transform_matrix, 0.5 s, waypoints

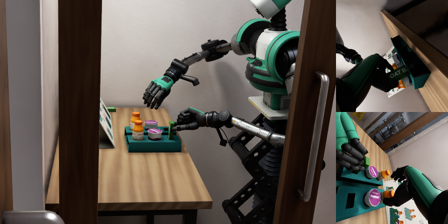R 484 -79 151, 45 14 -88, 38 87 33, 67, tips 15 5 125, 21 88 125, 4 87 125, -12 89 122, -27 87 109. L 411 12 92, 96 4 -27, -4 100 0, 18, tips 15 -23 124, 15 -67 125, 7 -45 63, -10 -42 56, -22 -42 51. Base. Camera 702 1785 699, -14 -95 -29, -99 13 6
right matrix: -0.809 0.379 0.450 0.484 0.482 0.865 0.137 -0.079 -0.338 0.327 -0.882 0.151; gripper: 0.067; thumb: 0.015 0.005 0.125; index: 0.021 0.088 0.125; middle: 0.004 0.087 0.125; ring: -0.012 0.089 0.122; little: -0.027 0.087 0.109
left matrix: -0.274 -0.039 0.961 0.411 -0.007 0.999 0.039 0.012 -0.962 0.003 -0.274 0.092; gripper: 0.018; thumb: 0.015 -0.023 0.124; index: 0.015 -0.067 0.125; middle: 0.007 -0.045 0.063; ring: -0.010 -0.042 0.056; little: -0.022 -0.042 0.051
base: 0.000 0.000 0.000

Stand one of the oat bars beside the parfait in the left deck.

right matrix: -0.808 0.379 0.450 0.484 0.482 0.866 0.137 -0.079 -0.338 0.327 -0.882 0.151; gripper: 0.068; middle: 0.004 0.088 0.125
left matrix: -0.274 -0.040 0.961 0.411 -0.008 0.999 0.039 0.013 -0.962 0.003 -0.274 0.082; gripper: 0.020; thumb: 0.015 -0.021 0.124; index: 0.015 -0.068 0.125
